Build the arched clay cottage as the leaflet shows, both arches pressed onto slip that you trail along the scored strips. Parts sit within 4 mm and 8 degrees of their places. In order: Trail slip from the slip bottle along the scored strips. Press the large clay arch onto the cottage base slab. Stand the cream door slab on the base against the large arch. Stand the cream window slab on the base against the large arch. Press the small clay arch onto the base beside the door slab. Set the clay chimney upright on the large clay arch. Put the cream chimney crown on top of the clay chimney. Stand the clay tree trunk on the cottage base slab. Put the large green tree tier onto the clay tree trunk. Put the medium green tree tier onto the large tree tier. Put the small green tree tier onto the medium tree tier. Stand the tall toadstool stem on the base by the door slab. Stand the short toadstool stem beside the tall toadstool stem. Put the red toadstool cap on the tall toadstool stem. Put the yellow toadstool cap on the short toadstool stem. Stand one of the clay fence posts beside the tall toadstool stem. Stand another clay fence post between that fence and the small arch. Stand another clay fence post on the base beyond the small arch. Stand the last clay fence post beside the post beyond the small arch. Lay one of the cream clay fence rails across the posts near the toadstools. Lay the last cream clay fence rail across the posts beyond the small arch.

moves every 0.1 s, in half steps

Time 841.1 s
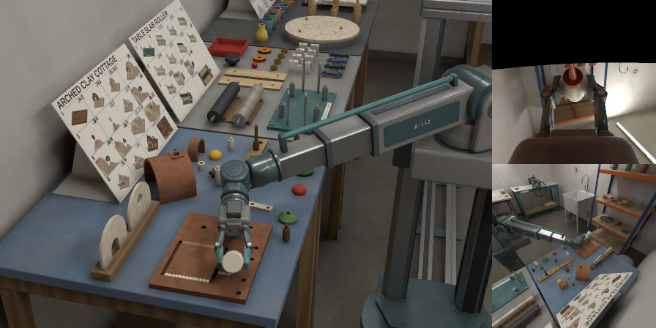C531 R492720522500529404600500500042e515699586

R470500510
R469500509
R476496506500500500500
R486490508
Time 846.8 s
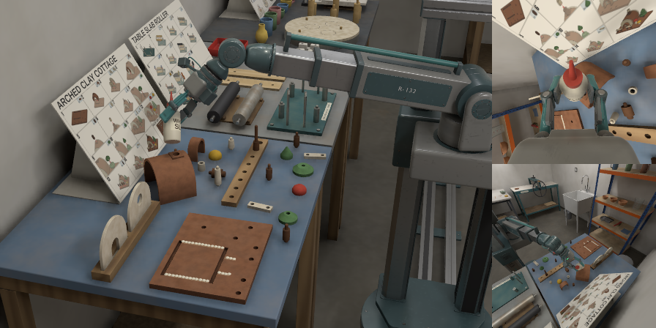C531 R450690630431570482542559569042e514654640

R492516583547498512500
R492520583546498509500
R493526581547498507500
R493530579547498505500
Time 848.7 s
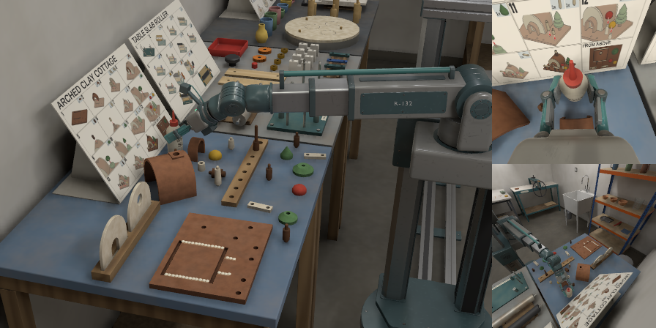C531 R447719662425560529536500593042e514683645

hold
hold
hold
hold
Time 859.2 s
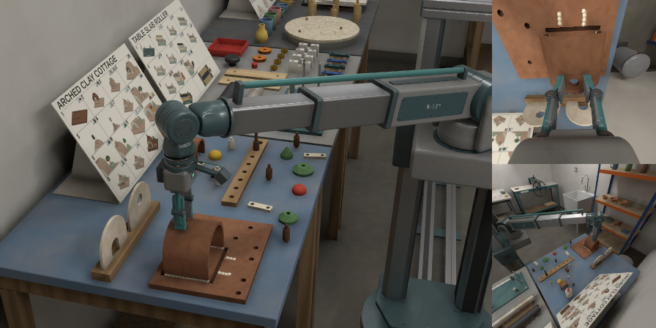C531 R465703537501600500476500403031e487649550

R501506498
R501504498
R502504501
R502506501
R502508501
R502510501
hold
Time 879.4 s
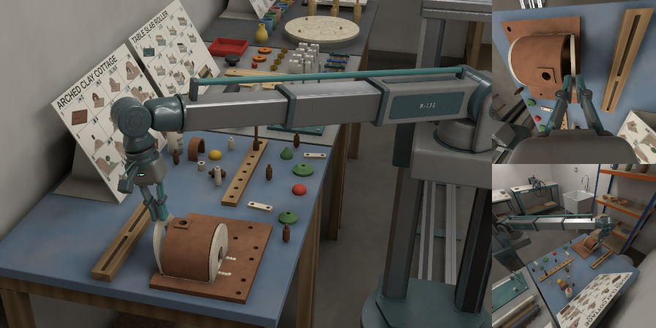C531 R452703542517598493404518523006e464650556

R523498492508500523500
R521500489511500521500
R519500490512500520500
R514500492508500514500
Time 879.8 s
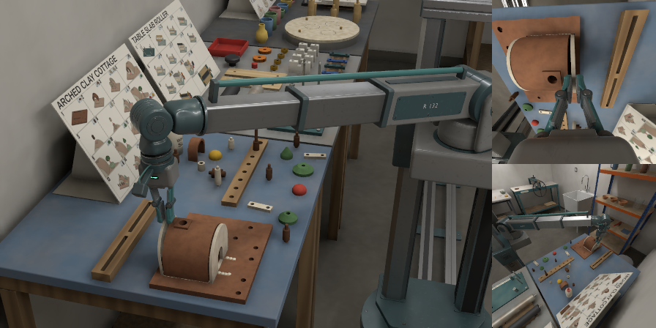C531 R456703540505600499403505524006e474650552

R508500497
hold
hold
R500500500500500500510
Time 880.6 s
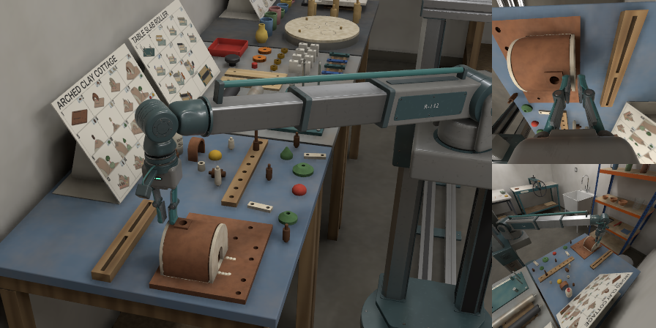C531 R456703540503600500403503524012e477650551

hold
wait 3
R500476504
R501454513502502501540
R503442542502510501540
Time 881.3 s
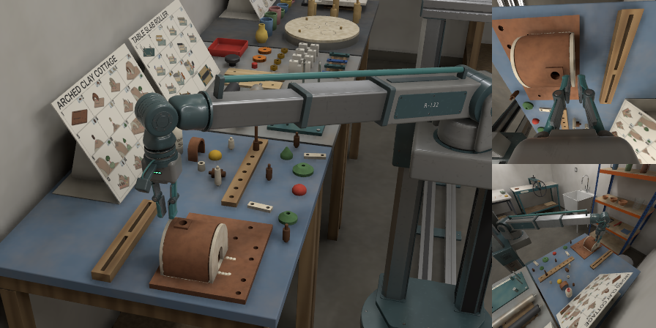C531 R457698541503600501403503525012e477647552

R506448573502520501540
R506466596500532500540
R507484605500540500540
R508500608500544500540
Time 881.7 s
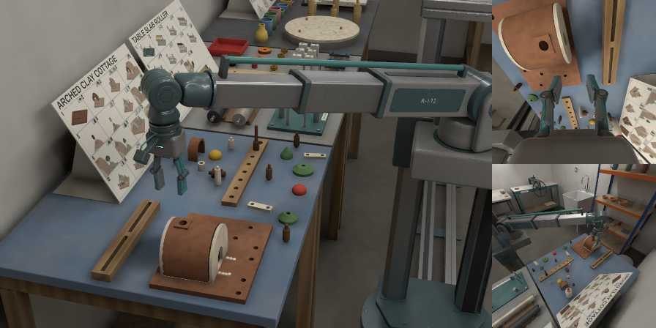C531 R458693557503600500409502542051e478641564

R507508605502546501534
R508510608502546501500
R506510607502546501500
R508512608502546501500
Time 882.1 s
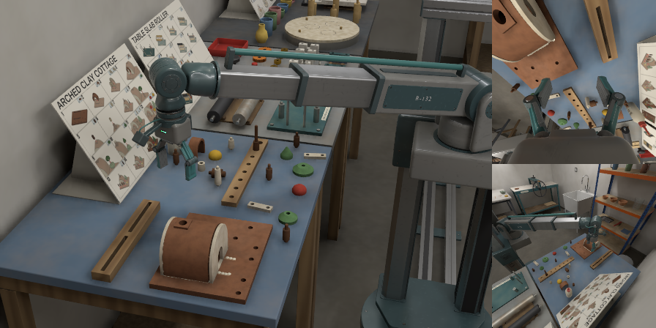C531 R459695575502600500424502565077e480642581

R506512607502548501500
R508512608502548501500
R506512607502548501500
R508512608502546501500
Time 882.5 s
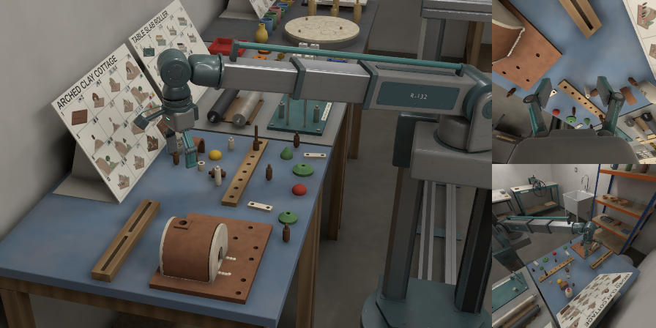C531 R460697594502600500445501584077e482644597

R508512608502546501500
R508512606501546503500
R507510605501546503500
R506510607502546501500
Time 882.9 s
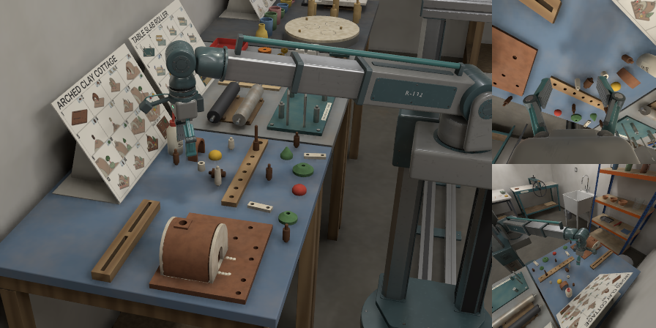C531 R461698612501600500470500595078e485646613

R506512607502548501500
R508512608500548500500
R508512608500548500500
R508512608500546500500
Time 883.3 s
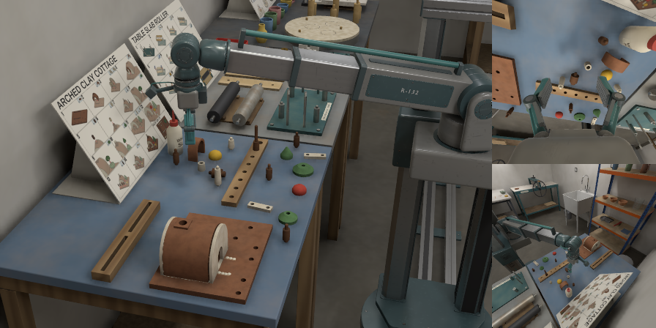C531 R462701630501600500498500600077e486648629

R506514607502546501500
R508520608501546503500
R506528607501544503500
R506542595502536501500
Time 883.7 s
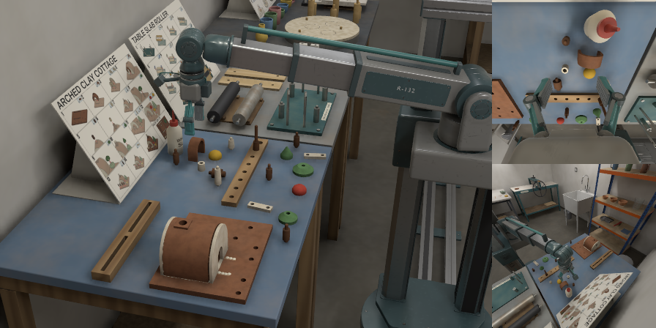C531 R463704649500600500525500597077e488651645

R505550577500524500500
R505552549500514500500
R503542527
R500528511
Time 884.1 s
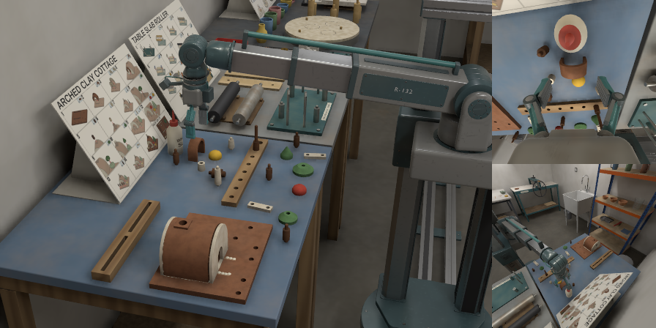C531 R464712657500600499533501594078e489658654

hold
hold
hold
R501518498
R500536496500498500500
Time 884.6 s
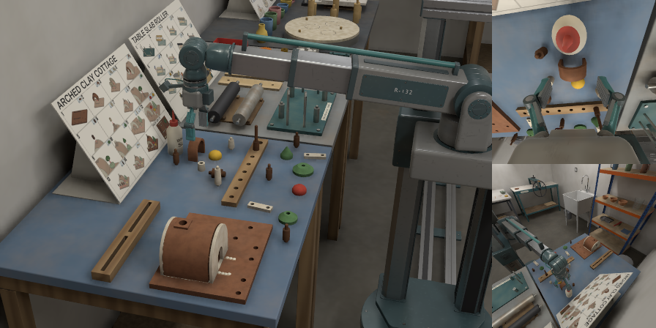C531 R464714657500600500533500594077e489660654

R500554496
R500560496
R501554498
R500540500
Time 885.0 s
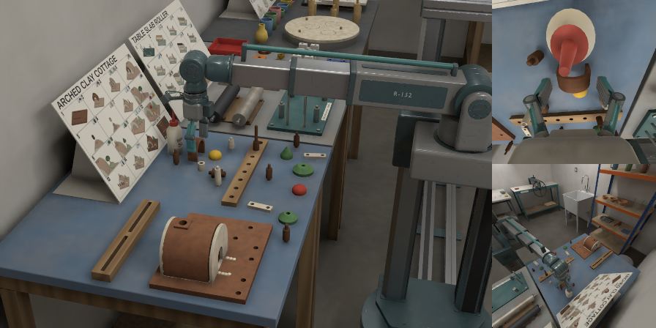C531 R464723656500600500532500595078e489668654

R500524500
hold
hold
R500500500500500500460
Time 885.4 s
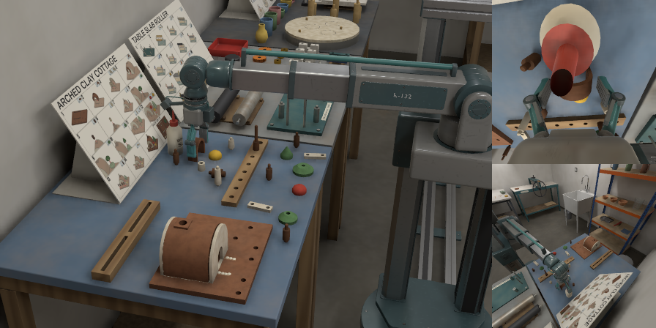C531 R464726656500600500532500595078e489670654

R500500500500500500460
R500500500500500500460
hold
R500500500500500500460
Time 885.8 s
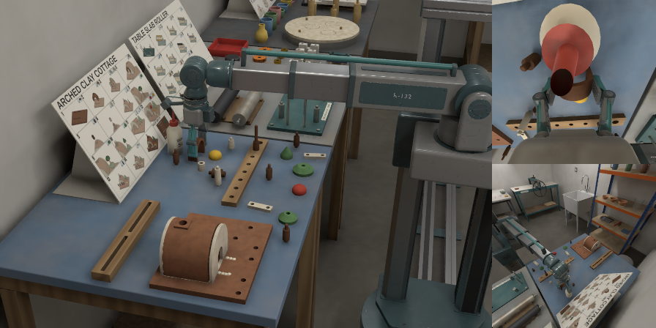C531 R464726656500600500532500595059e489670654

R500500500500500500460
R500500500500500500490
R500500500500500500490
R500500500500500500490
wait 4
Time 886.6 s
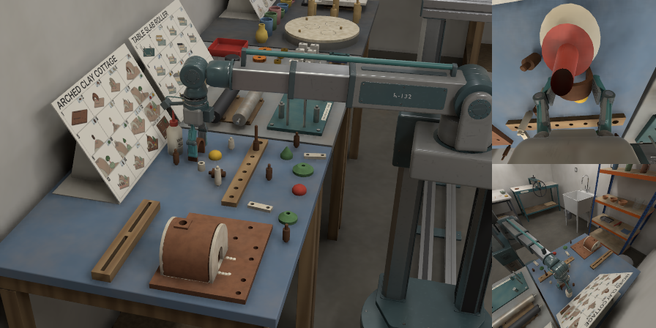C531 R464726656500600500532500595059e489670654

R501472498
R501442496
R505406482
R509386465
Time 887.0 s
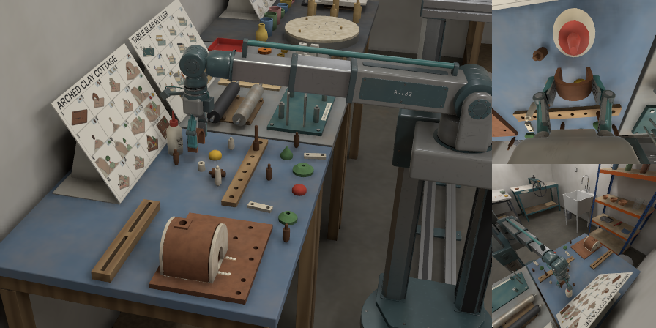C531 R464716655500600500532500595059e489664653

R517388438501498498500
R525404413
R532432388500498500500
R534456374
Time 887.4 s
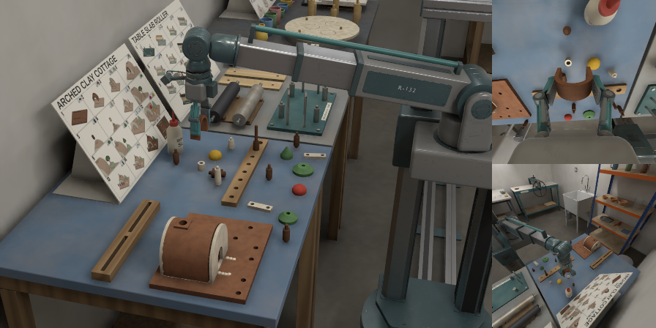C531 R468700640500600500531500595059e492649642

R537474364500496500500
R538482362
R538486362
R538486362499498502500
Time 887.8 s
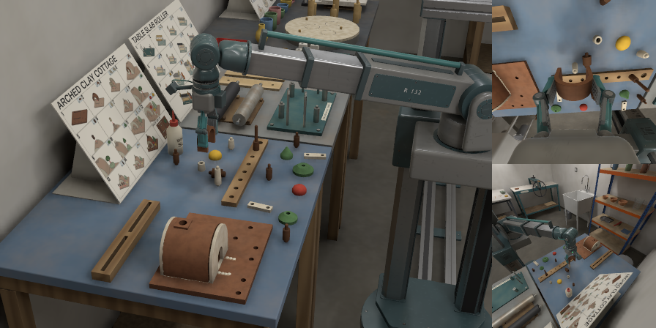C531 R475697616500600501530499596059e498646621

R538486362
R538486362497496501500
R538486362
R538486362
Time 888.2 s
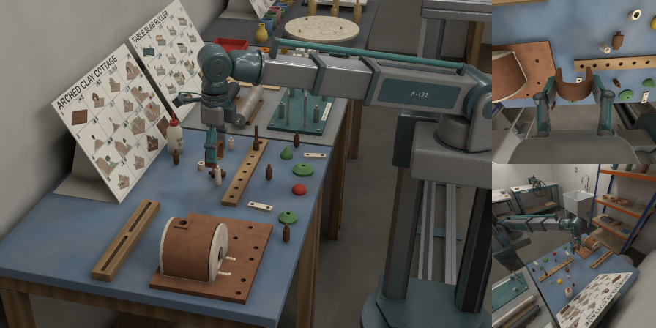C531 R481695593499600500528500596059e505644602

R539486361500498500500
R539484361500498500500
R538484362500496500500
R538486362
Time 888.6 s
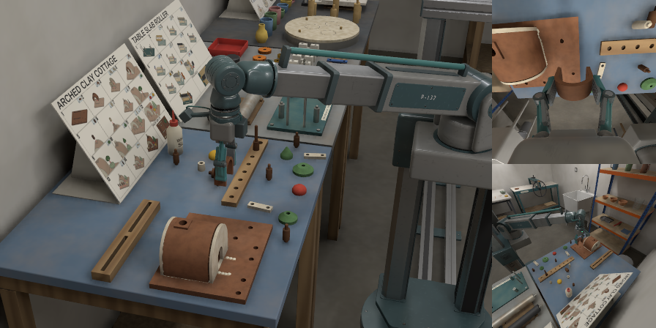C531 R488692569499600501526499596059e510642581

R536490362
R533500363498498499500
R528522367
R520550377498496499500
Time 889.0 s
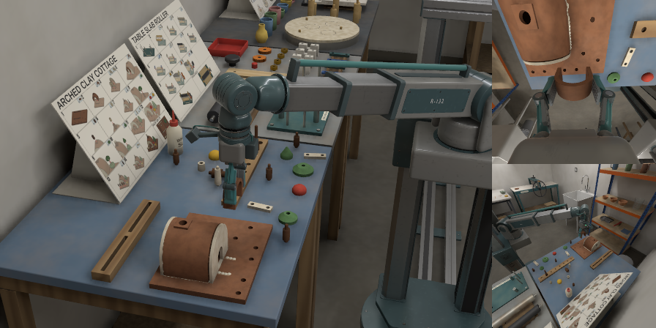C531 R493693546499600501525500597059e514641561

R507582398
R498606422
R490610449499498502500
R486602469
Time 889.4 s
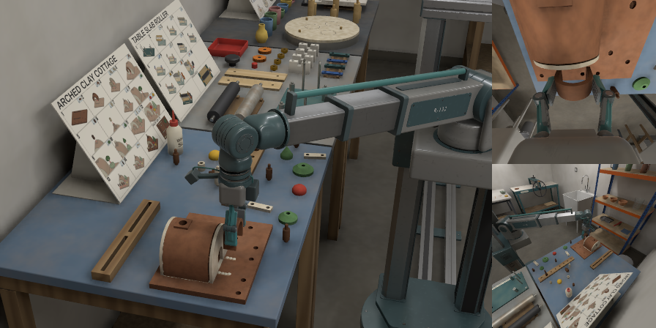C531 R493711533499600501524500597059e514655548

R487580484
R488558493
R493532497
hold
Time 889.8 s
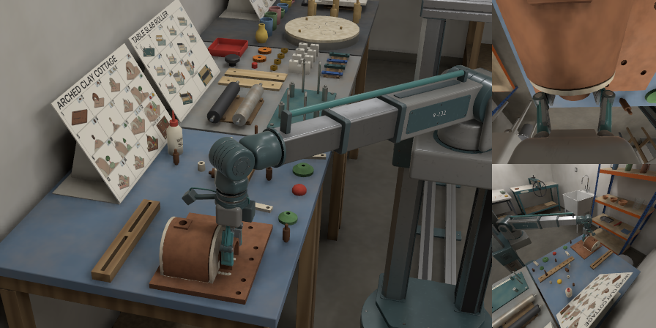C531 R491720532499600500524500597059e512665546

hold
hold
R498506499
R496510499
R494512498
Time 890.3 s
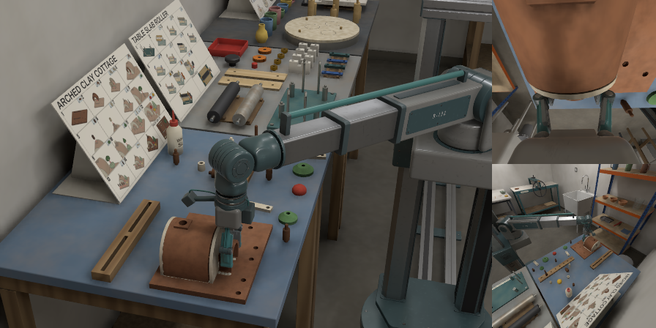C531 R490721531498600500524500597059e512666546

R494512498
R496510499
R498508499
R500506500
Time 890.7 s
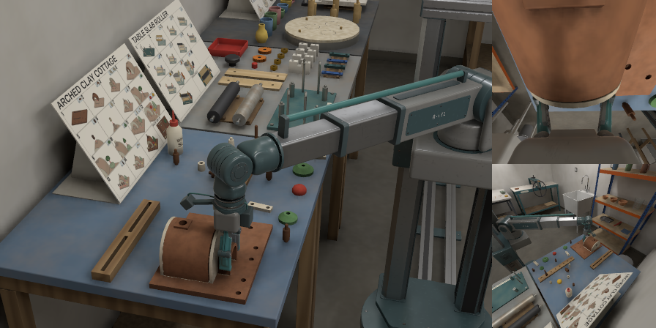C531 R490723531499600500524500597059e511667545

R500506500
R500508500
R500510500
R500512500
R500514500
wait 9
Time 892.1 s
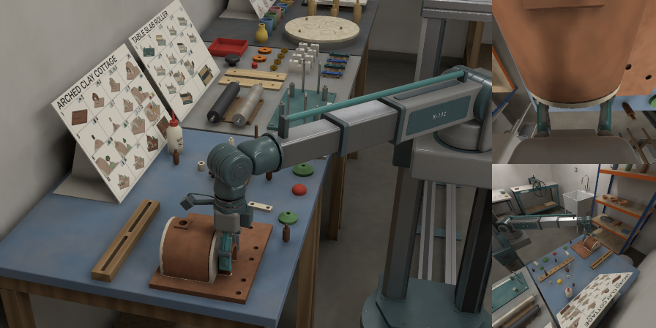C531 R490723531499600500524500597059e511668545

R500510500
R500504500
R500502500
R500500500498500499512
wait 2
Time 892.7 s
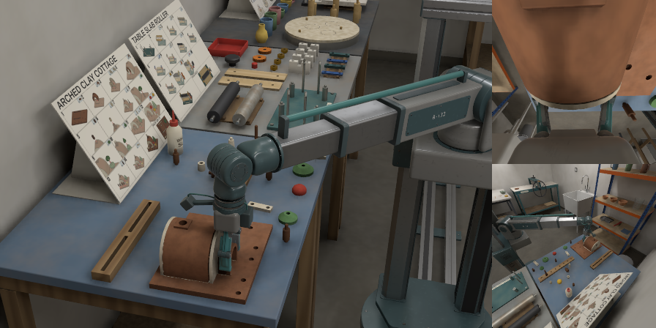C531 R490723531499600500524500597064e511668545

hold
hold
hold
R500472500
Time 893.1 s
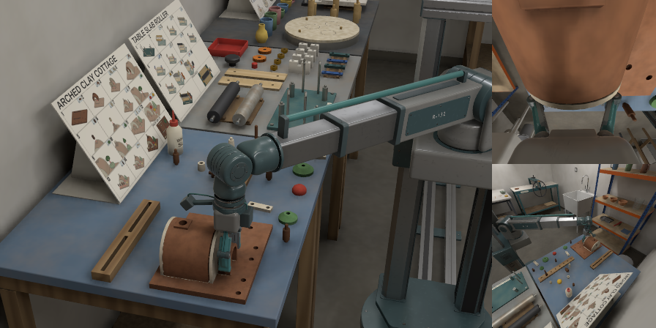C531 R490723531499600500524501597071e511668546

R500442500
R500406504
R499386513500504500474
R496390537500510500500
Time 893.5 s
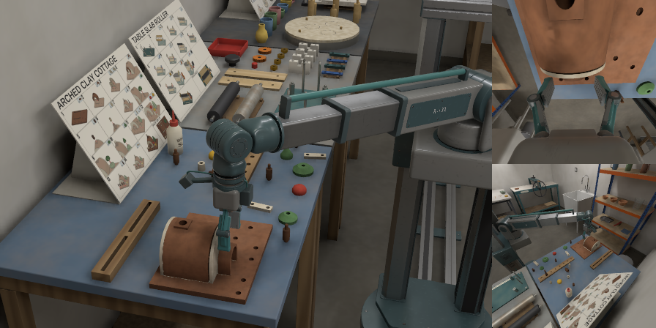C531 R490707532499600500525501597067e511656546

R492408565500516500500
R490444599500522500500
R487476622501526498500
R486498636501530498500
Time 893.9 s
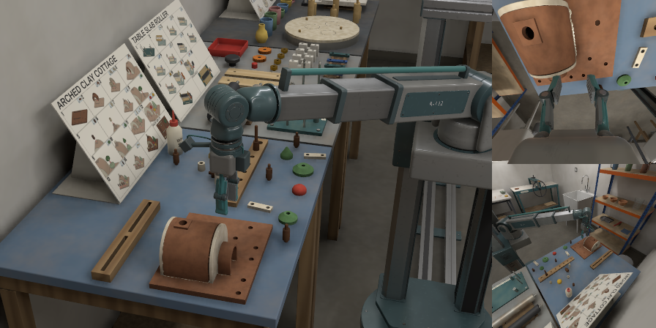C531 R488698549499600500537501593045e510646559

R487510641501530498500
R487512641500530500500
R487514639500530500500
R485514638502530501500
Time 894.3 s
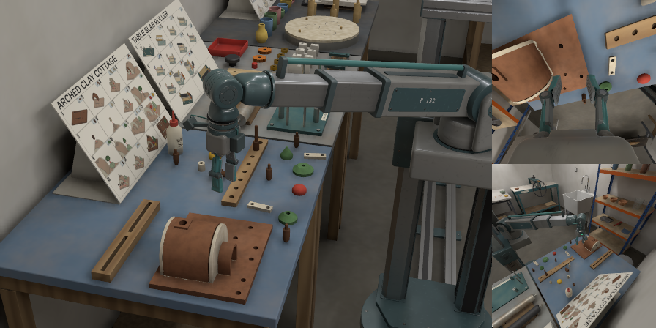C531 R486700573499600499553501585045e509648580

R485516640502530501500
R487516641503530499500
R487514641501530498500
R487514641501530498500
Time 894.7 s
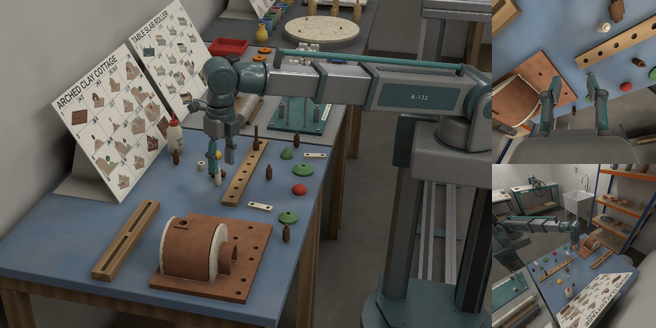C531 R483702597500600500567500574045e507650600

R485514638500530500500
R485518638502528501500
R488522632502528501500
R490538610502522501500
